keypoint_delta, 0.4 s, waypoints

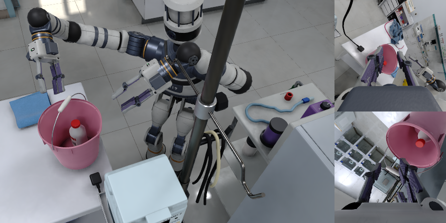R -309 759 669, 24 53 -81, 59 59 56, 46. L -72 693 578, -79 50 -36, -60 -74 28, 36. Camera 1966, 7 78 62, 100 -8 0

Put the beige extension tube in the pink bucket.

R502506501524474494492497492 L534464511538525448550499450
